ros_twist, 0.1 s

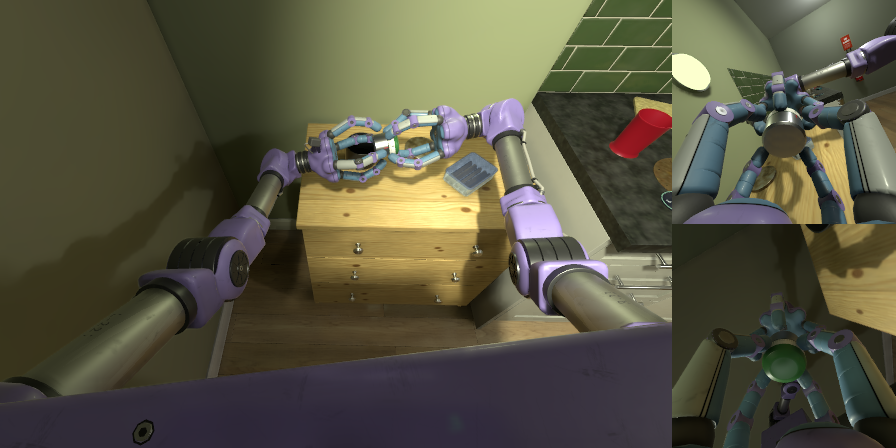R 670 -218 220, 3 98 -21, -96 -2 -27, 56, tips 0 -37 178, 38 0 179, 0 38 179, -37 0 178. L 671 -180 212, -3 -98 21, -94 10 33, 76, tips 0 48 179, 48 0 179, 0 -48 179, -48 0 179. Camera 91 -8 737, 56 -6 -83, -11 -99 0

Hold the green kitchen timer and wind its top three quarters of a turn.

right_twist: {linear: {x: 0.000, y: 0.000, z: 0.000}, angular: {x: 0.00, y: 0.00, z: 0.00}}
right_gripper: {position: 0.040}
right_thumb: {thumb_x: 0.000, thumb_y: 0.030, thumb_z: -0.020}
right_index: {index_x: -0.045, index_y: 0.000, index_z: -0.030}
right_middle: {middle_x: 0.000, middle_y: -0.045, middle_z: -0.030}
right_ring: {ring_x: 0.041, ring_y: 0.000, ring_z: -0.030}
left_twist: {linear: {x: 0.000, y: 0.000, z: 0.000}, angular: {x: 0.00, y: 0.00, z: 0.00}}
left_gripper: {position: 0.064}
left_thumb: {thumb_x: 0.000, thumb_y: 0.000, thumb_z: 0.000}
left_index: {index_x: 0.000, index_y: 0.000, index_z: 0.000}
left_middle: {middle_x: 0.000, middle_y: 0.000, middle_z: 0.000}
left_ring: {ring_x: 0.000, ring_y: 0.000, ring_z: 0.000}
